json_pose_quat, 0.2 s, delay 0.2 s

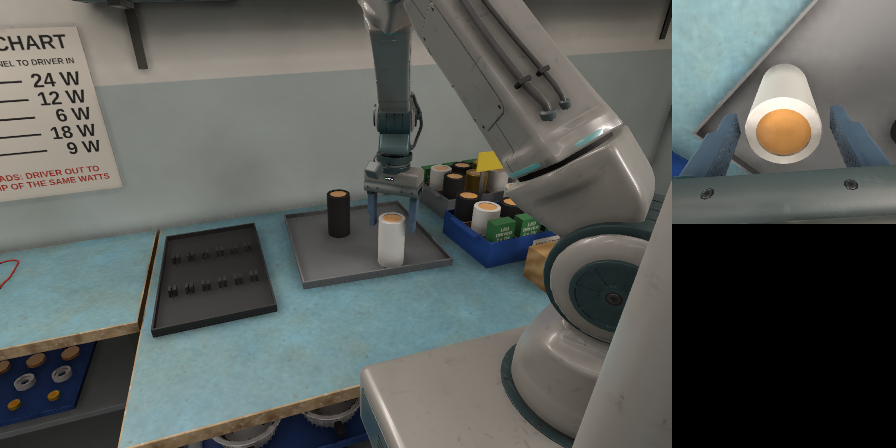R 532 18 102, -1 0 -100, 69 72 -1, 74. Base. Camera -161 333 486, 86 -24 -45, -28 -96 -3
{"arm": {"position": [0.532, 0.018, 0.102], "rotation": [0.003, -0.371, -0.929, 0.003], "gripper": 0.074}, "base": [0.000, 0.000, 0.000]}

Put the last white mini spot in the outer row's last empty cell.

{"arm": {"position": [0.532, 0.018, 0.099], "rotation": [0.002, -0.371, -0.929, 0.002]}}
